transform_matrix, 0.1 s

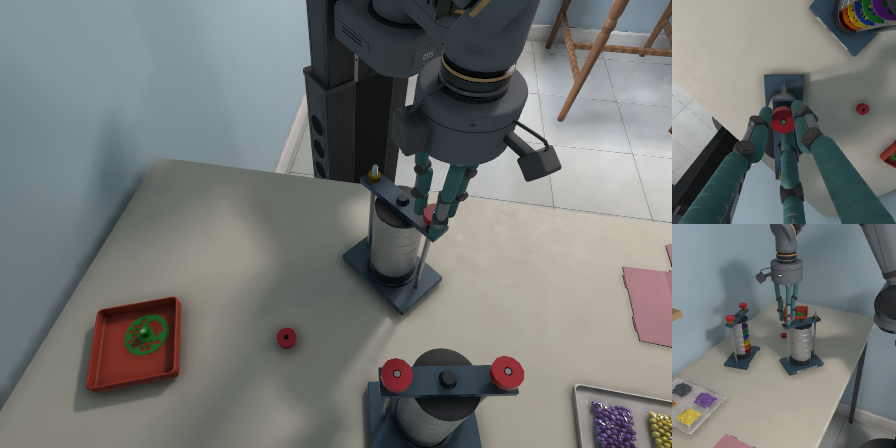R 454 -261 222, 0 0 -100, 77 -63 0, 29. Base. Camera 668 -539 657, -50 30 -81, 54 84 -2
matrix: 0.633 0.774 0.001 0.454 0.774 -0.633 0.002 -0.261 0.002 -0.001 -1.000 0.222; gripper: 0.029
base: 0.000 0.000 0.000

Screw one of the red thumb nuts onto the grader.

matrix: 0.919 0.394 -0.007 0.454 0.394 -0.919 -0.002 -0.260 -0.007 -0.001 -1.000 0.222; gripper: 0.020
